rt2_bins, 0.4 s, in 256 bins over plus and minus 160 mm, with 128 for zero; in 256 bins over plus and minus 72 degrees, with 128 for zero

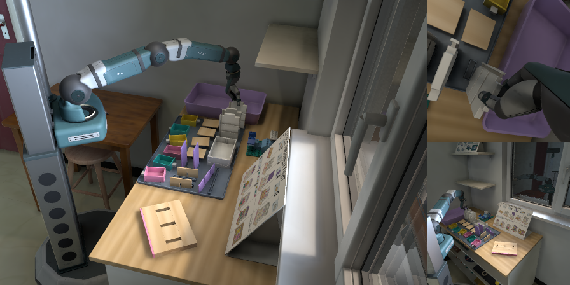R 795 33 144, 49 -49 -72, -28 69 -67, 0, tips 42 46 118, 20 48 122, 5 40 64. Base. Camera 49 -1319 948, 34 75 -56, 92 -38 5

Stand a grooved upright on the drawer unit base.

0 128 128 134 128 128 128 255 128 128 128 128 128 128 128 128 128 128 128 128
